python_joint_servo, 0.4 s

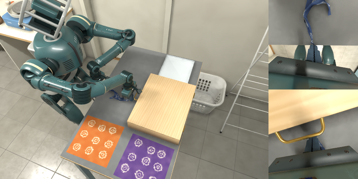R joints 99 8 -116 85 -84 65 -101, 477 3 19, 9 -1 -100, -7 -100 0, 2. L joints 83 13 -102 127 -102 84 -77, 240 7 19, -1 1 -100, -21 -98 -1, 2. Torso joints 351. Base. Camera 827 -661 1091, -27 55 -79, 92 38 -5
right.servo_j([1.723, 0.135, -2.030, 1.485, -1.466, 1.137, -1.757])
right.gripper.move(0.002)
left.servo_j([1.456, 0.232, -1.781, 2.224, -1.788, 1.460, -1.339])
left.gripper.move(0.002)
torso.move(0.351)
base.move(0.000, 0.000, 0.000)

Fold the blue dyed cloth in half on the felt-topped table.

right.servo_j([1.717, 0.112, -2.026, 1.473, -1.475, 1.134, -1.799])
right.gripper.move(0.003)
left.servo_j([1.444, 0.197, -1.777, 2.194, -1.790, 1.465, -1.283])
